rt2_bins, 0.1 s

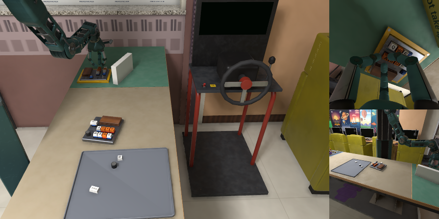R 464 351 857, 0 0 -100, -59 -81 0, 20, tips 0 -18 152, 16 9 152, -16 9 153. Base. Camera -61 -949 1495, 50 64 -58, 79 -62 1

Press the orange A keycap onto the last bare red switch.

0 128 127 128 128 128 128 224 128 130 128 126 127 128 130 127 128 128 128 128
